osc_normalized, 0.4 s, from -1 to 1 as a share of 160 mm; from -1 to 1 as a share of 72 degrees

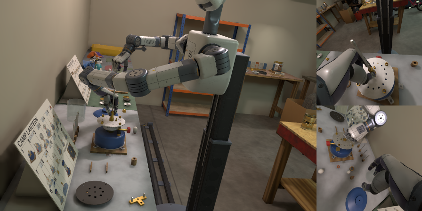R 445 -275 1133, 0 0 -100, 71 71 0, 27, tips 15 18 124, 15 76 125, 6 44 75, -10 40 67, -21 39 60. L 475 0 999, -18 30 -94, 85 52 1, 3, tips 17 -33 124, 16 -58 125, 6 -45 62, -10 -43 56, -22 -42 51. Base. Camera 513 1325 1538, -19 -92 -33, -98 14 15

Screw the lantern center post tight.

[0.000, 0.000, 0.000, 0.000, 0.000, 0.000, 0.43, 0.000, 0.000, 0.000, 0.000, 0.000, 0.000, 0.000, 0.000, 0.000, 0.000, 0.000, 0.000, 0.000, 0.000, 0.000, 0.000, 0.000, 0.000, 0.003, 0.000, -0.114, 1.00, 0.000, 0.000, 0.000, 0.000, 0.000, 0.000, 0.000, 0.000, 0.000, 0.000, 0.000, 0.000, 0.000, 0.000, 0.000, 0.000, 0.000, 0.000]
